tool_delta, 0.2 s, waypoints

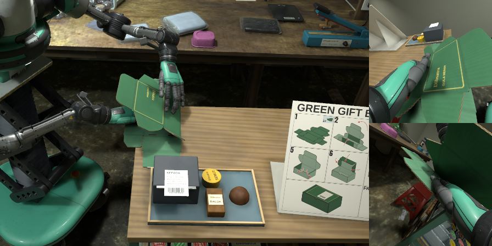R -123 868 1004, 35 92 17, 83 -39 41, 29, tips 56 104 74, 27 143 98, 4 153 102, -18 145 98, -40 122 85. L -41 785 1060, -30 91 -28, -50 10 86, 0, tips 55 -104 74, 21 -111 122, -6 -113 125, -15 -106 122, -35 -113 96. Base. Camera 1639, 4 64 77, 100 -6 0

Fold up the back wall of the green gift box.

R500495511508501499485t501500500i501499501m505489511r500498502l501500501 L500505518491502500501t500500500i505508503m495515503r503499499l500498498 B500500500
